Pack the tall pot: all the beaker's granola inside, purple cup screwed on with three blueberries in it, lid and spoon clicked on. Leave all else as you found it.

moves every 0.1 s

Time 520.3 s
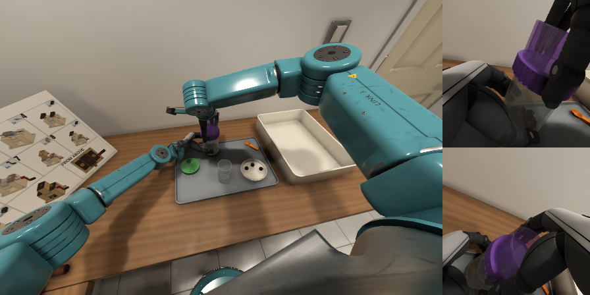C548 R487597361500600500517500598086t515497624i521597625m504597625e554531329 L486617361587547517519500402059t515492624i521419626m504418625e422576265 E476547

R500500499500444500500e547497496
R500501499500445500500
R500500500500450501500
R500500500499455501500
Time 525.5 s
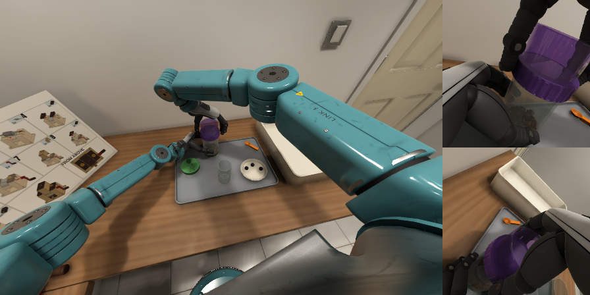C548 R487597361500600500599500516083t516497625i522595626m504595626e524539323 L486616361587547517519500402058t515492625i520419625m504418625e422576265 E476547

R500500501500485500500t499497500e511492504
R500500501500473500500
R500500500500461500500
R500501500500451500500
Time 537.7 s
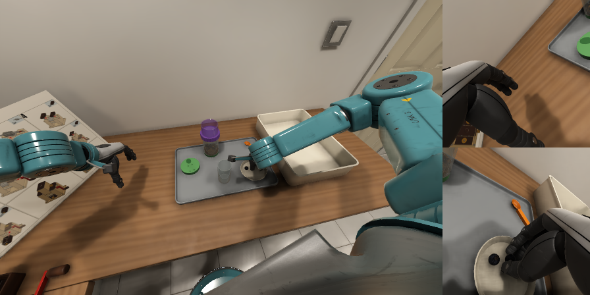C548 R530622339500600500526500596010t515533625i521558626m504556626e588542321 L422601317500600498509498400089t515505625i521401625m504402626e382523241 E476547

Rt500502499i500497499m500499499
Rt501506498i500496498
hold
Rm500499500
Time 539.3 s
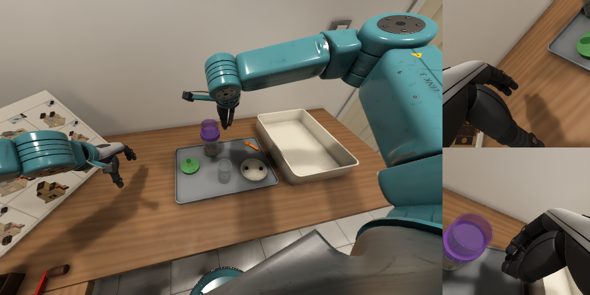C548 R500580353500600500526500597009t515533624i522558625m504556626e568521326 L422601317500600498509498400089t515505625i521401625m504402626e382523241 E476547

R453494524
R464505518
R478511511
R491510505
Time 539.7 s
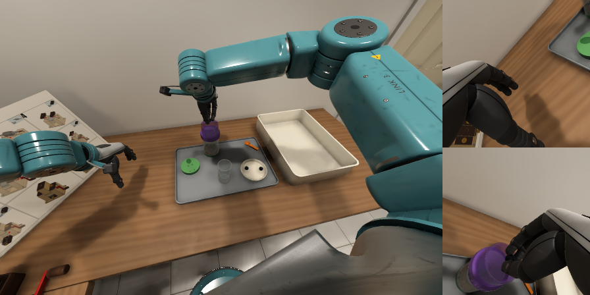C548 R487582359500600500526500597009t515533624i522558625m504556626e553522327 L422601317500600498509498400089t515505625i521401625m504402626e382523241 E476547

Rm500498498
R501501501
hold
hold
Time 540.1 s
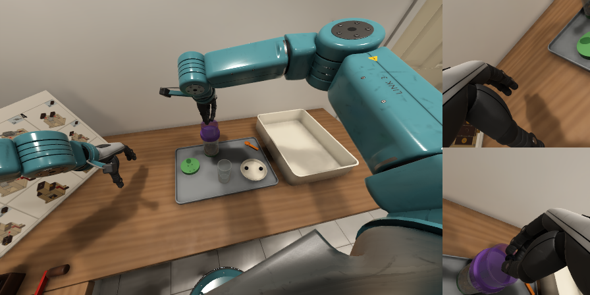C548 R487582360500600500526500597008t515533624i521557625m504555625e552523327 L422601317500600498509498400089t515505625i521401625m504402626e382523241 E476547

R500504500
R501507500t500504499m500499500
R501507500499501499500t500502500i500499500
Rt500499500i500501500m500501500
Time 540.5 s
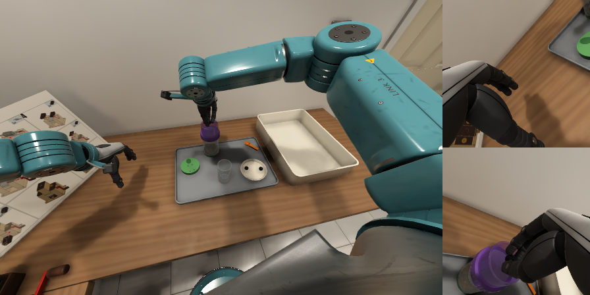C548 R487585360501600500526500596009t515533624i522558626m504556625e552524328 L422601317500600498509498400089t515505625i521401625m504402626e382523241 E476547

R499500500500500500500t500499500i500501500
Rt500498500i500502500m500502500
Rt500498500i500503500m500503500
Rt500496500i500504500m500504500
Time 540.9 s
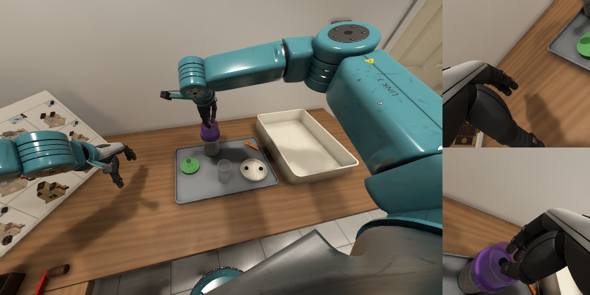C548 R487585360500600500526500597014t515530624i522561626m504558625e552524328 L422601317500600498509498400089t515505625i521401625m504402626e382523241 E476547

Rt500498500i500505500m500506500
Rm500505500
hold
R501499500m500502501
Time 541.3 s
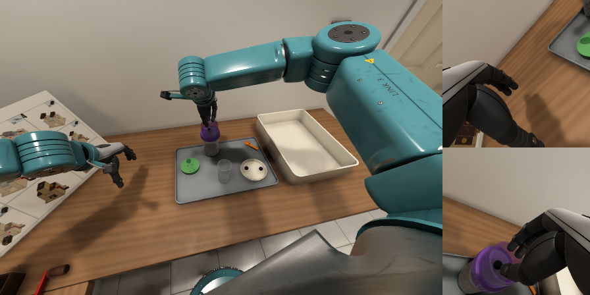C548 R487584360500600500526500597021t515529624i522565626m504564625e552524328 L422601317500600498509498400089t515505625i521401625m504402626e382523241 E476547

R505492497t500497500i500504500m500505501
R511482493500499500500m500504500
R525485483500497500500e529487496
R539495472500496500500 L500500500500500501500
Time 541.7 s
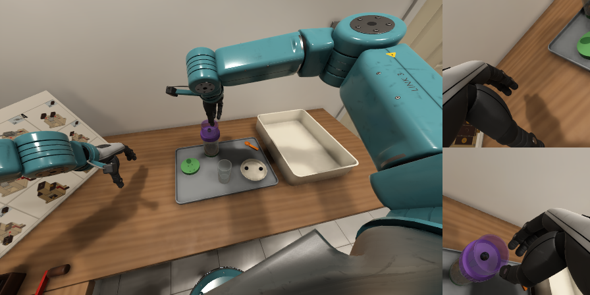C548 R494580355500600500523500597027t515526624i522569626m504568625e558521327 L422602318500600498509498400089t515505625i521401625m504402626e382524241 E476547

R546512468500495500500
R545527469500495500500
R538539473499495499500
R533546476499495499500e529521494
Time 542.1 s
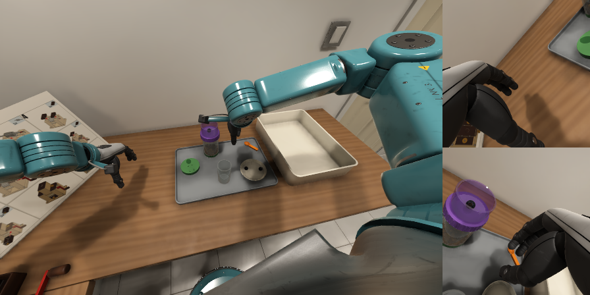C548 R512592343500600501516499599028t514526624i522569626m504568625e577526325 L422602318500600498509498400089t515505625i521401625m504402626e382524242 E476547

R529549479499495500500e525523494
R527548481500495500500e522525494
R522541484500496500500e517521495
R516529488500497500500e512515495
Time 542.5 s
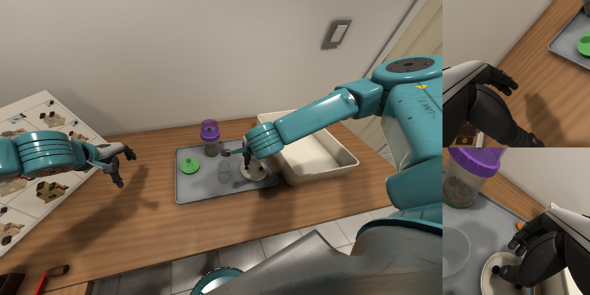C548 R522609335500600501509499600028t514526624i522569626m504568625e587535322 L422601317500600498509498400089t515505625i521401625m504402626e382523241 E476547

R509516493 L500499499
hold
hold
R500500501
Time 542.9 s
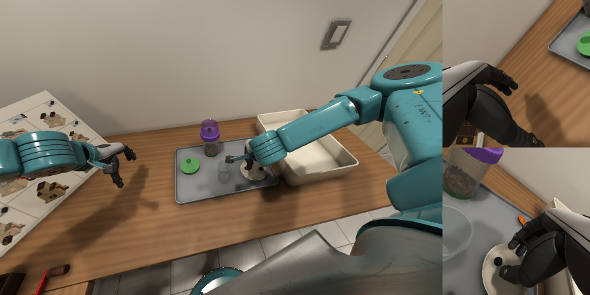C548 R524613334500600500509500600028t514526624i522569626m504568625e588537321 L422601317500600498509498400089t515505625i521401625m504402626e382523241 E476547

hold
R500507500
R500516500
R500520500499500500500
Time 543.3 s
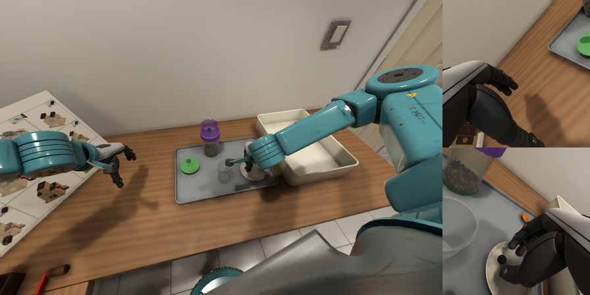C548 R524617334500600500509500600028t514526624i522569626m504568625e588539322 L422601317500600498509498400089t515505625i521401625m504402626e382523241 E476547

R500519501t501503500i499498500m500499500
R500515500t501506500i499494500m500495500
R500510500
R500505500t500505500i500494500m500495500
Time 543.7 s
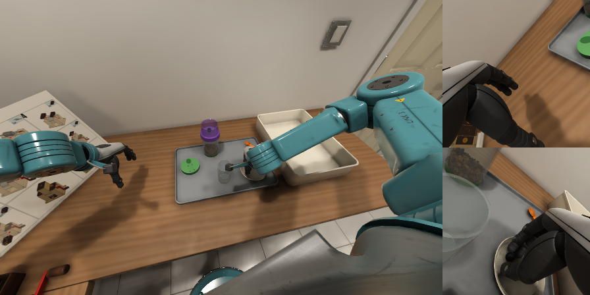C548 R524622335500600500509500600018t515531624i521563626m504564625e586543322 L422601317500600498509498400089t515505625i521401625m504402626e382523241 E476547

Rt500504500i500494500m500495500
Rt500504500i500494500m500495500
Rt500504500i500493499m500495500
Rt500499500i500498499m500495500
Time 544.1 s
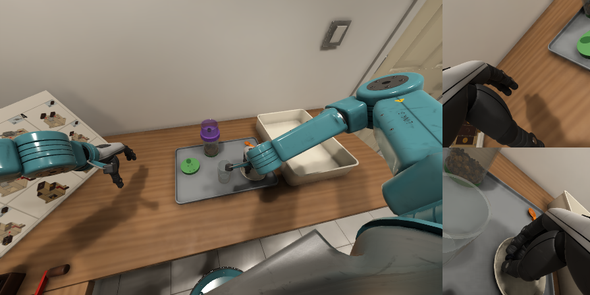C548 R524622335500600500509500600010t515533625i521559626m504558625e586543322 L422601317500600498509498400089t515505625i521401625m504402626e382523241 E476547

Rm500495500
Rm500495500
Rt500506499i500496499m500500499
hold
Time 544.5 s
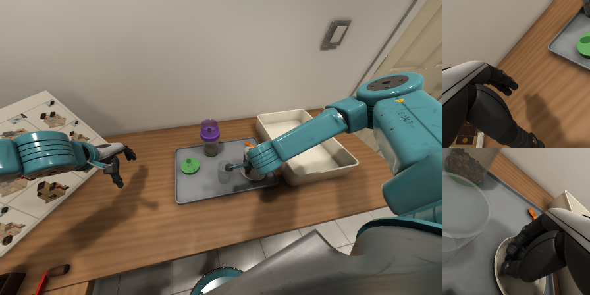C548 R524622335500600500509500600009t515533625i521558625m504555625e586543322 L422601317500600498509498400089t515505625i521401625m504402626e382523241 E476547

hold
hold
Ri500496499
R500496501
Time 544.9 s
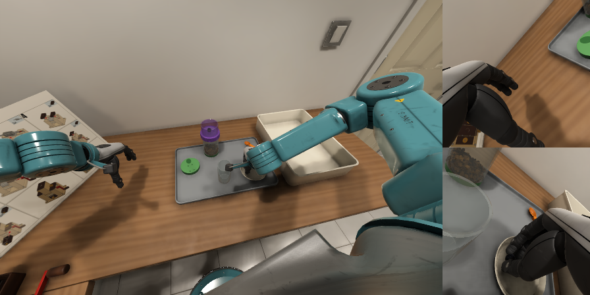C548 R524622334500600499509501600009t515534625i521558626m504557625e586543322 L422601317500600498509498400089t515505625i521401625m504402626e382523241 E476547

R499484501e501489500
R494471504
R487461508
R480455513
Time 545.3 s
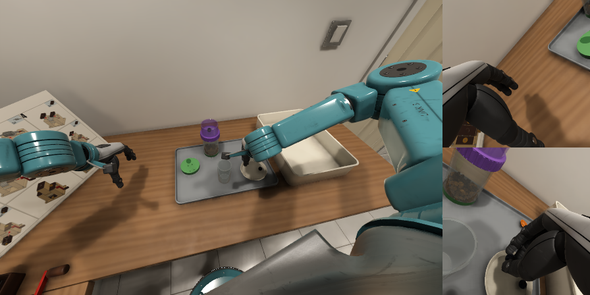C548 R520609337500600500509500600008t515534625i522558626m504557625e586537322 L422601317500600498509498400089t515505625i521401625m504402626e382523241 E476547

R476451516e485473504
R474450517e481472504
R472450518e479474504
R468455521e474476505
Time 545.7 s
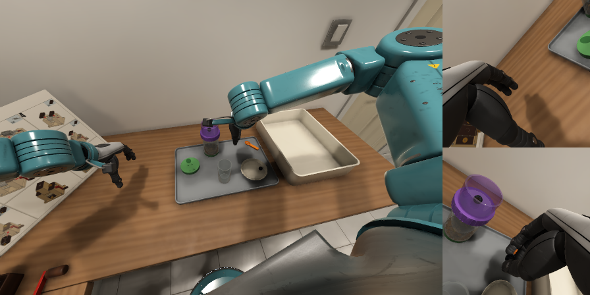C548 R509587344500600500509500600008t515534625i522558626m504557625e579525324 L422600317499600498509498400089t515505625i521401625m504402626e382522241 E476547

R462463525
R458474527501500500500
R457489528
R462499526
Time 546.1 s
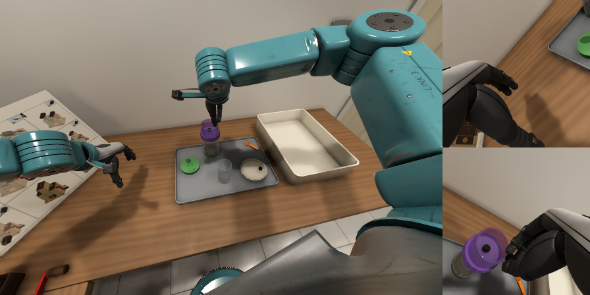C548 R491579355501600500509500600008t515534625i522558626m504557625e564520326 L422601317500600498509498400089t515505625i521401625m504402626e383523241 E476547

R475508517
R488511508
R496507503t502505499m500499500
hold
